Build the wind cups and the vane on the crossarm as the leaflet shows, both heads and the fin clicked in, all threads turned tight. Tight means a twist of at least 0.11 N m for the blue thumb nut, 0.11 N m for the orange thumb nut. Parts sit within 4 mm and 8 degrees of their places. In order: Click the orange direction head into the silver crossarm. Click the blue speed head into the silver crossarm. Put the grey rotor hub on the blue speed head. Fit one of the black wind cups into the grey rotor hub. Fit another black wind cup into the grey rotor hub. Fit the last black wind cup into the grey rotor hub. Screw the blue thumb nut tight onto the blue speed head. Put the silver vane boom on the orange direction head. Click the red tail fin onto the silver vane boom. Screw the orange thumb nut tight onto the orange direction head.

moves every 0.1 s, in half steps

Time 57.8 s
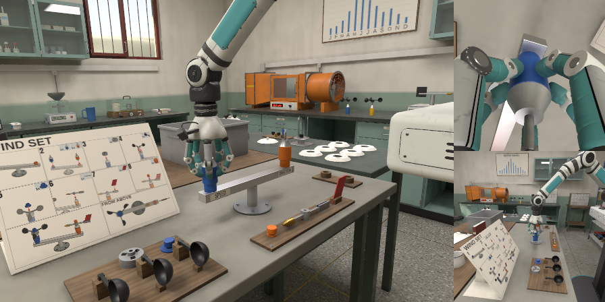C513 R492558439500600501492499600034t500477644i522494644m515520643r485522646l475492643e558429396

hold
R502494499502498501500
hold
hold
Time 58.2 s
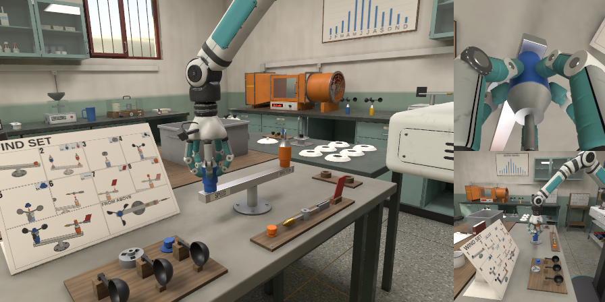C513 R492558439500600502492498600034t500477644i522494644m515520643r485522646l475492643e558429396

R502494501500500500500t500528481i462512469m478469473r526464467l536512473
Rt500510495i485505492m491488493r510485492l514505493
Rt500499500i499500500m499500500r500500501l501500500
Ri500501500m500501500r500501500l501500500
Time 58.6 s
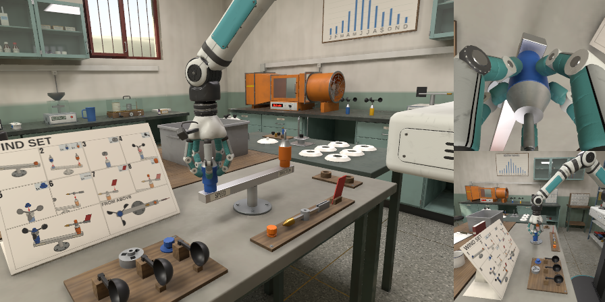C513 R492557439500600502492498600038t500474645i524493646m516521644r483523647l473491644e558429396

Ri500501499l500500499
R504498499t500501499i500501499m500500499r500500499l501500499
Rt500499499i501500499m501501499r499501499l499500499
Rt500492500i508497500m504506501r495506499l493498501
Rt500489501i511496501m507509502r495507499l490497502
Rm505507502r496505500
